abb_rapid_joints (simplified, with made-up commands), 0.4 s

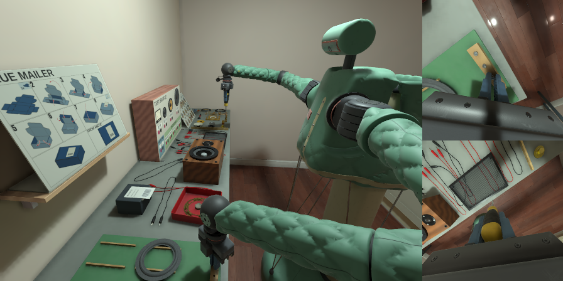R joints 118 84 -108 118 -82 98 -127, 590 -531 1138, 0 1 -100, -33 -94 -1, 29. L joints 92 87 -115 121 -102 70 -96, 538 532 843, 0 0 -100, -74 67 0, 7. Torso joints 692. Base. Camera 495 952 1443, 13 -91 -40, -99 -14 1
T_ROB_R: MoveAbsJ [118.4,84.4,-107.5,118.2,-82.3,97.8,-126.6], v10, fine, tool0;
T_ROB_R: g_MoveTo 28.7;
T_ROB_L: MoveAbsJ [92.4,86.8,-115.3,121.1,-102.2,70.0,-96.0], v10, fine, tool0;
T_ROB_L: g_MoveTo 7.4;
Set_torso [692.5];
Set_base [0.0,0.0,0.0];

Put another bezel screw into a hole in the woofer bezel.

T_ROB_R: g_MoveTo 19.0;
T_ROB_L: MoveAbsJ [94.2,87.7,-111.6,123.6,-99.6,75.1,-95.1], v150, fine, tool0;
T_ROB_L: g_MoveTo 0.0;
